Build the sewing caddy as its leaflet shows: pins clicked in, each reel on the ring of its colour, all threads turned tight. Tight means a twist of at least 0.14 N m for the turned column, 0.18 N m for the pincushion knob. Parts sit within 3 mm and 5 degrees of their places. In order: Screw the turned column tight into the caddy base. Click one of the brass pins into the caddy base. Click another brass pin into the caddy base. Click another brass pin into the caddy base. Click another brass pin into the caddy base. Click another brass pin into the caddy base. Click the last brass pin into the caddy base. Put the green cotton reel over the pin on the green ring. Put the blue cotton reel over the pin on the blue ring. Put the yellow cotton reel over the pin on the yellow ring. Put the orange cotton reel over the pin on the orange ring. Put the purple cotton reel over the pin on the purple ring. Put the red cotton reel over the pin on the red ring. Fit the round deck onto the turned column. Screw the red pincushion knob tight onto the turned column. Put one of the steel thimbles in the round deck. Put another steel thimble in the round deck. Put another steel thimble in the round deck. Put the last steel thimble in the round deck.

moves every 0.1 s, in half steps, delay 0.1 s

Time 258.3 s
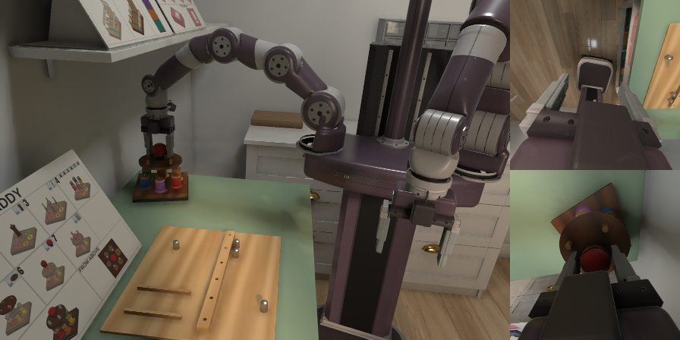C524 R431617540500600501400501493059e488524519 L579600391500600500406500535094e613496430

R503498499500388500500
R503498499500390500500
R502496501502416501500
R502496501502458501500
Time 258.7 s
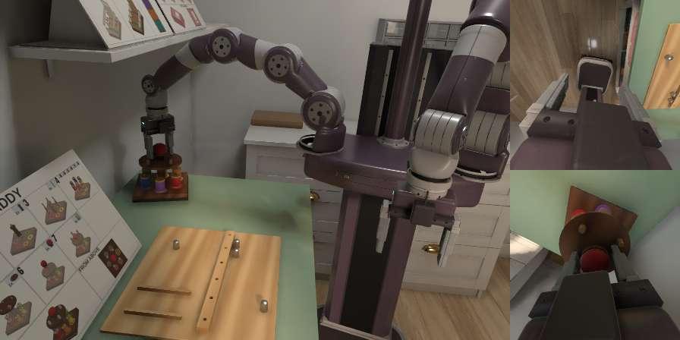C524 R431617540500600501436501424059e488524519 L579600391500600500406500535094e613496430

hold
hold
R503498499500502500460
R503498499500500500460
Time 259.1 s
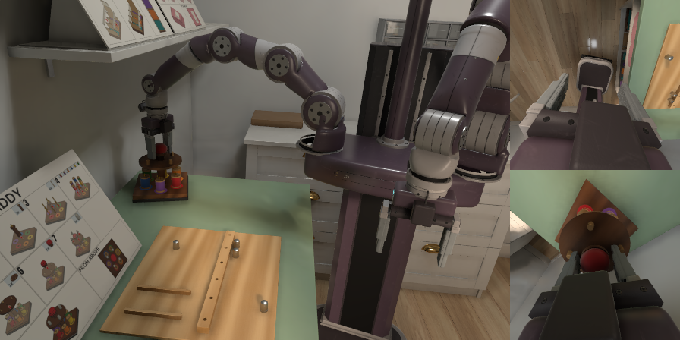C524 R431616540500600501444501417059e488524518 L579600391500600500406500535094e613496430

R502498501500500500460
R502498501500500500490
R503498499500524500490
R503498499499566502490
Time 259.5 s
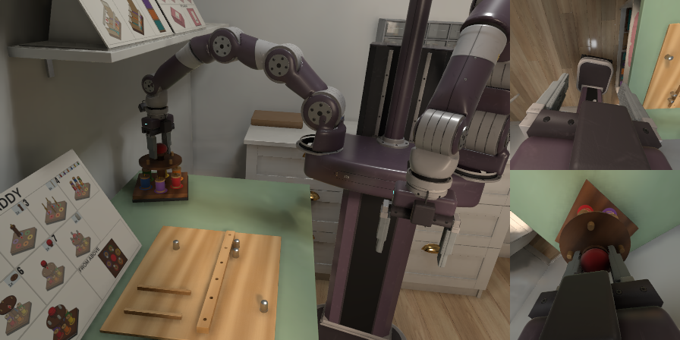C524 R432616540500600501442501418048e488524519 L579600391500600500406500535094e613496430

R503498499499598502500
R500498500499610502500
R502498501499612502500
R502498501499612502500
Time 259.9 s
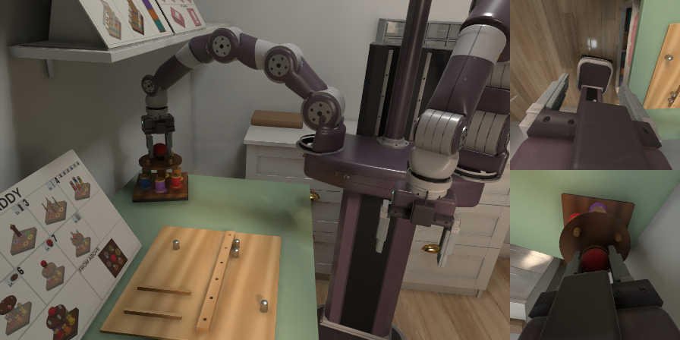C524 R432616540501600501403501475048e488524519 L579600391500600500406500535094e613496430

R502498501499614502500
R503498499501614503500
R503498499501614503500
R502498501501612503500
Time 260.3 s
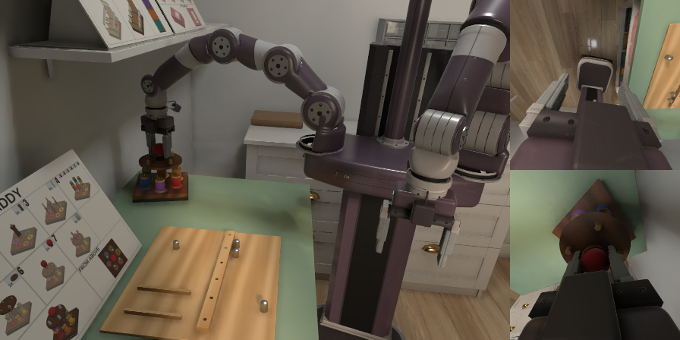C524 R431616540501600501417501555048e488524519 L579600391500600500406500535094e613496430

R502498501501612503500
R503498499502614504500
R503498499502614504500
R503498499502612501500
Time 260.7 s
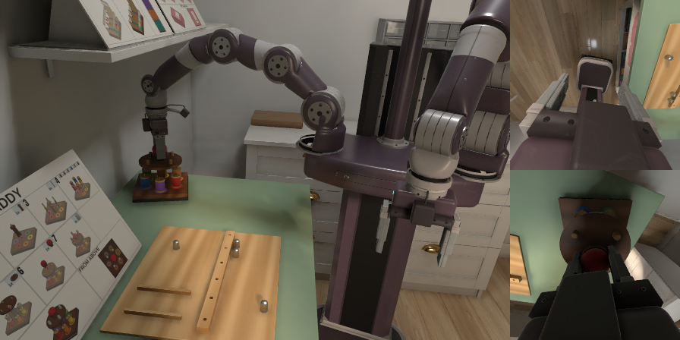C524 R431616540500600500485500599048e488524519 L579600391500600500406500535094e613496430

R503498499502614501500
R503498499502614501500
R503498499500612500500
R503498499500612500500
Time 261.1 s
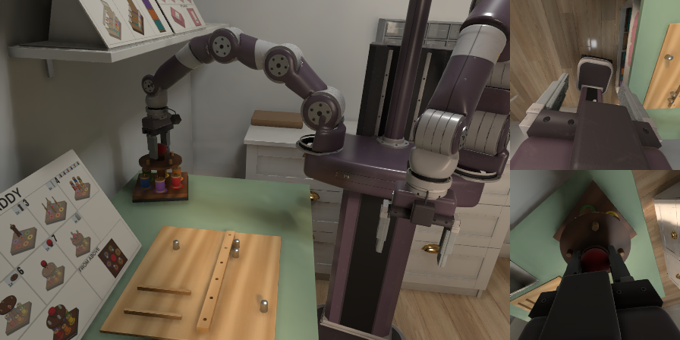C524 R431617540500600501563499578048e488524519 L579600391500600500406500535094e613496430

R503498499499614502500
R503498499499614502500
R503498499499614502500
R501498498501612503500
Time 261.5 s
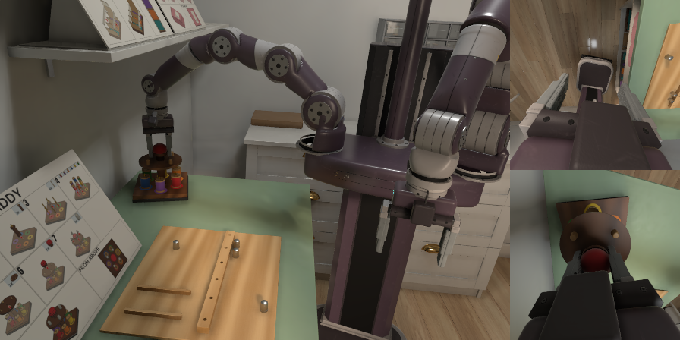C524 R431617540501600501600499506048e488524519 L579600391500600500406500535094e613496430

R501498498501612503500
R501498498501614503500
R501498498501614503500
R501498498501612503500
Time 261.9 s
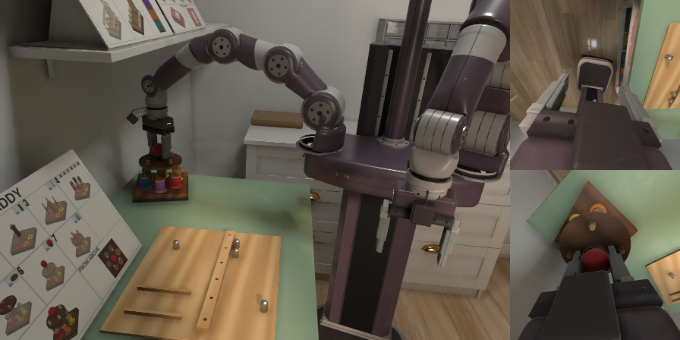C524 R432617540501600501578500437048e488524519 L579600391500600500406500535094e613496430

R501498498501612503500
R501498498501610503500
R500498500501584503500
R500498500502542501500
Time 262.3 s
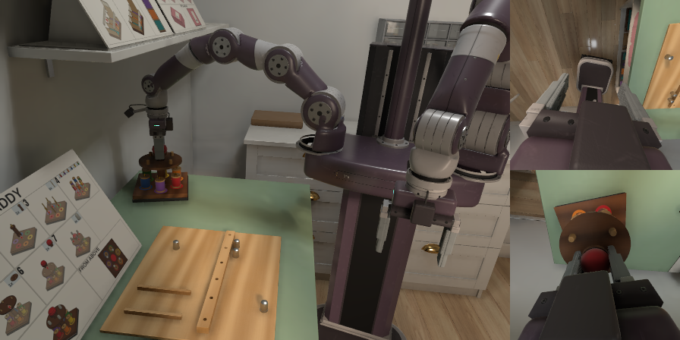C524 R432617540501600500499500400048e488524519 L579600391500600500406500535094e613496430

hold
hold
hold
R501498498502500501511
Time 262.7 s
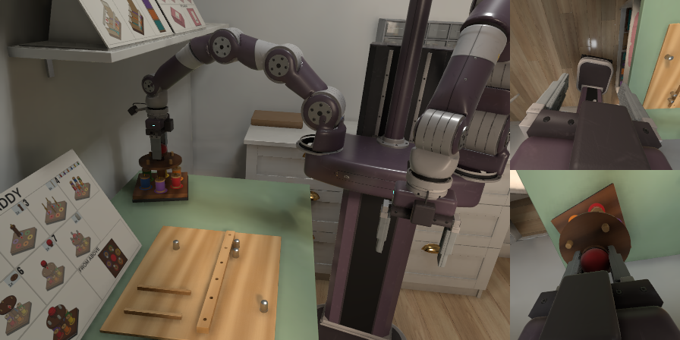C524 R432617540500600500489500401048e488524519 L579600391500600500406500535094e613496430

hold
hold
R503498502
R503498502500486500500
